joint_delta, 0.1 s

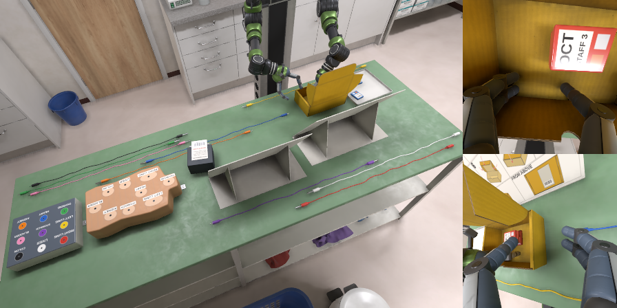R joints 21 -13 100 75 -82 54, 486 -184 122, 61 36 -71, 2 -90 -44, 70, tips 0 -44 146, 12 42 146, -12 42 147. L joints -21 3 83 37 -71 101, 466 14 20, 8 1 -100, -1 -100 -1, 66, tips 0 42 146, 12 -41 147, -12 -41 147. Torso joints 787. Base. Camera 1401 -784 1078, -57 14 -81, 36 93 -9

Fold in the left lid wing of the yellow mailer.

R500503497500500500501t500500500i500500500m500500500 L497500480499516491504t500504500i500499500m500503502 T499 B500500500
